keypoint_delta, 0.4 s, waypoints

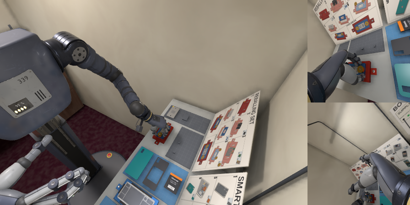R -199 269 131, 59 0 81, 80 9 -59, 96, tips 15 -12 123, 21 106 124, 4 106 125, -13 107 122, -28 104 102. L -2 699 457, 1 100 -1, -100 1 4, 32, tips 15 -23 124, 24 -71 125, 6 -70 126, -10 -40 66, -21 -39 59. Camera 739, -4 70 71, 100 5 0

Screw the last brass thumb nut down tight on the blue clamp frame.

R500500500 L502500499524500500473501502t500493500i500509500m500510500r500500500l501500499
